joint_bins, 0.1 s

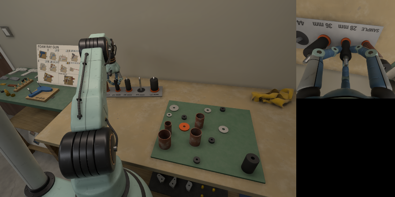R joints -25 58 49 -3 67 -52, 609 283 78, 0 0 -100, 22 98 0, 21, tips 0 -19 145, 16 11 145, -15 8 145. Torso joints 300. Base. Camera -204 -253 664, 73 29 -62, 30 -95 -9

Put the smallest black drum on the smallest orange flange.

128 128 128 128 128 128 12 128 117 134 141 138 138 114 136 138 128 128 128 128
